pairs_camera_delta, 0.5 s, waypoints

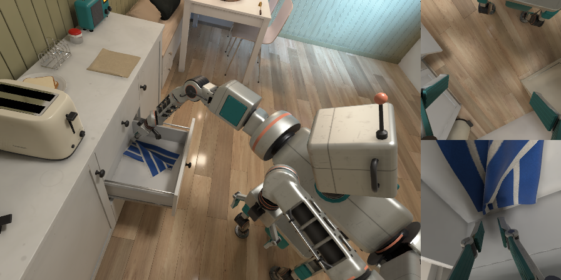R -448 -21 1450, -63 37 69, -32 68 -66, 29. L 127 275 780, -17 64 75, 61 67 -43, 144. Camera 1572, 17 -64 -75

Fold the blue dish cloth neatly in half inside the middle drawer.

R: position x=+53 y=-3 z=-67 rotation rx=-2.1 ry=+3.7 rz=-1.1 grip=+1 | L: position x=+0 y=+0 z=+0 rotation rx=+0.0 ry=-0.1 rz=+0.1
